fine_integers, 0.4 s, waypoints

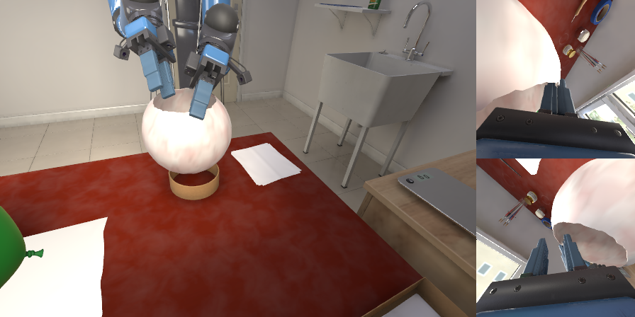R 573 342 282, 53 55 -65, -79 3 -62, 30. L 579 422 247, 77 13 -62, 45 58 68, 5. Camera 954 649 450, -77 -28 -58, -38 93 6
57327,34172,28212,-17412,14634,-722,3008,57894,42240,24735,9868,21046,6435,458

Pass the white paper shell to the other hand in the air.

60413,36467,24822,-17394,14532,-625,2161,57913,42252,24714,9869,21050,6425,582
